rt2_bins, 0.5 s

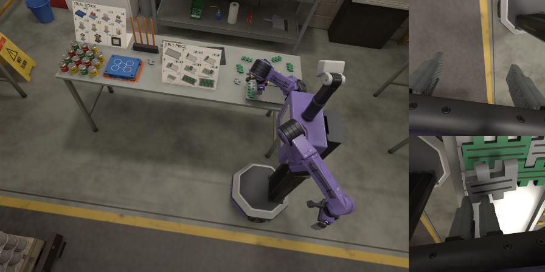R 210 -445 105, -22 -3 -98, 12 -99 0, 13. L -7 473 355, 0 0 -100, -29 -96 0, 94. Base. Camera 552 822 1525, 1 -51 -86, -99 -13 7

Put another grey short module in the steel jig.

0 125 130 117 128 128 114 255 128 128 128 128 128 128 0 128 128 128
